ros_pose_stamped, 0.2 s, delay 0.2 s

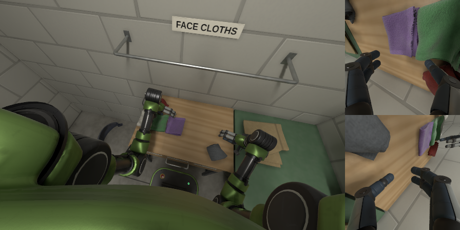R 426 -224 920, 34 66 -67, 11 68 72, 36, tips 0 -27 145, 12 26 146, -12 26 147. L 501 151 909, 9 -52 -85, 18 85 -50, 96, tips 0 58 145, 12 -55 147, -12 -56 147. Base. Head 14 60. Camera 98 16 1637, 48 12 -87, 24 -97 0
right_pose: {position: {x: 0.4257, y: -0.2240, z: 0.9203}, orientation: {x: 0.117, y: 0.907, z: 0.382, w: 0.137}}
right_gripper: {position: 0.0363}
right_thumb: {thumb_x: 0.0000, thumb_y: -0.0273, thumb_z: 0.1454}
right_index: {index_x: 0.0115, index_y: 0.0261, index_z: 0.1463}
right_middle: {middle_x: -0.0115, middle_y: 0.0261, middle_z: 0.1466}
left_pose: {position: {x: 0.5010, y: 0.1513, z: 0.9092}, orientation: {x: 0.076, y: 0.958, z: -0.266, w: 0.070}}
left_gripper: {position: 0.0962}
left_thumb: {thumb_x: 0.0000, thumb_y: 0.0578, thumb_z: 0.1450}
left_index: {index_x: 0.0115, index_y: -0.0553, index_z: 0.1466}
left_middle: {middle_x: -0.0115, middle_y: -0.0557, middle_z: 0.1470}
base: {forward: 0.0000, left: 0.0000, turn_left: 0.000}
head: {pan: 0.243, tilt: 1.046}

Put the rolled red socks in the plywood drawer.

right_pose: {position: {x: 0.4223, y: -0.1779, z: 0.9100}, orientation: {x: 0.261, y: 0.863, z: 0.398, w: 0.170}}
right_gripper: {position: 0.0364}
right_thumb: {thumb_x: 0.0000, thumb_y: -0.0273, thumb_z: 0.1453}
right_index: {index_x: 0.0115, index_y: 0.0262, index_z: 0.1462}
right_middle: {middle_x: -0.0115, middle_y: 0.0263, middle_z: 0.1466}
left_pose: {position: {x: 0.5257, y: 0.1751, z: 0.9237}, orientation: {x: 0.150, y: 0.974, z: -0.149, w: 0.079}}
left_gripper: {position: 0.0963}
left_thumb: {thumb_x: 0.0000, thumb_y: 0.0581, thumb_z: 0.1450}
left_index: {index_x: 0.0115, index_y: -0.0557, index_z: 0.1465}
left_middle: {middle_x: -0.0115, middle_y: -0.0560, middle_z: 0.1470}
base: {forward: -0.0001, left: 0.0001, turn_left: 0.000}
